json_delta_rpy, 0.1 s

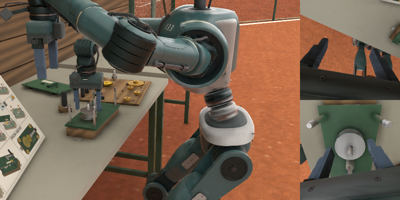R 401 -5 88, 0 0 -100, 100 1 0, 64. L 417 322 317, 0 0 -100, 0 -100 0, 80. Base. Camera 118 1154 559, 5 -93 -35, -100 -6 2

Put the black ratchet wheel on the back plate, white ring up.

{"right": {"position": {"x": 2.5, "y": -16.7, "z": 8.2}, "rotation": {"roll": -0.1, "pitch": 0.0, "yaw": -2.5}, "grip": 0.50}}
